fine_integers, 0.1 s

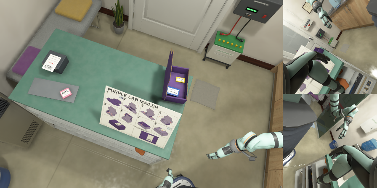R 332 -169 1063, 7 0 -100, 13 99 0, 67, tips 13 0 105, 18 79 105, 4 79 105. L 350 131 1042, 14 0 -99, -47 88 -7, 80, tips 13 7 104, 18 -86 105, 3 -85 105. Base. Camera 466 293 2101, 30 -24 -92, -47 -88 8
33186,-16858,106257,2043,30643,-2,6666,1250,-7,10485,1751,7942,10534,360,7896,10497,35037,13096,104156,-7352,29154,-577,7995,1251,711,10418,1777,-8580,10511,336,-8509,10499,0,0,0

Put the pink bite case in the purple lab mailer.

33198,-16877,106255,2042,30649,0,6688,1254,-6,10488,1755,7948,10531,363,7903,10492,35051,13081,104159,-7349,29151,-551,7991,1259,708,10420,1770,-8574,10513,340,-8531,10498,-479,1951,-211
